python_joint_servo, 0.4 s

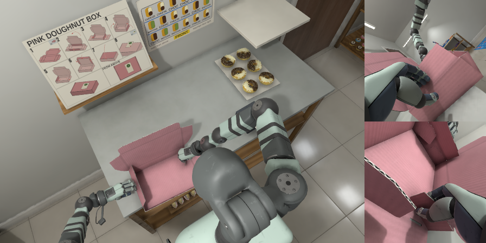R joints 85 35 45 99 0 11 -109, 461 -89 816, 18 0 -98, 36 93 7, 0, tips 13 33 104, 22 42 105, 3 42 105, -10 40 101. L joints 69 49 55 67 -27 -67 -113, 438 196 872, -4 -63 -78, 5 77 -63, 30, tips 13 -19 104, 18 -60 105, 3 -62 105, -10 -64 102. Torso joints 814. Base. Camera 28 95 1987, 46 -21 -86, -51 -86 -7
right.servo_j([1.482, 0.611, 0.779, 1.736, -0.003, 0.193, -1.900])
right.gripper.move(0.000)
right.move_thumb(0.013, 0.033, 0.104)
right.move_index(0.022, 0.042, 0.105)
right.move_middle(0.003, 0.042, 0.105)
right.move_ring(-0.010, 0.040, 0.101)
left.servo_j([1.196, 0.861, 0.961, 1.165, -0.469, -1.175, -1.967])
left.gripper.move(0.030)
left.move_thumb(0.013, -0.019, 0.104)
left.move_index(0.018, -0.060, 0.105)
left.move_middle(0.003, -0.062, 0.105)
left.move_ring(-0.010, -0.064, 0.102)
torso.move(0.814)
base.move(0.000, 0.000, 0.000)

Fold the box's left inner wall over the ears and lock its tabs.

right.servo_j([1.469, 0.604, 0.776, 1.719, -0.005, 0.183, -1.904])
right.move_thumb(0.013, 0.052, 0.096)
right.move_index(0.017, 0.029, 0.099)
right.move_middle(0.004, 0.039, 0.104)
right.move_ring(-0.010, 0.038, 0.100)
left.servo_j([1.231, 0.824, 0.903, 1.217, -0.456, -1.082, -1.985])
left.gripper.move(0.039)
left.move_thumb(0.013, -0.015, 0.104)
left.move_index(0.018, -0.065, 0.105)
left.move_middle(0.003, -0.067, 0.106)
left.move_ring(-0.010, -0.065, 0.102)
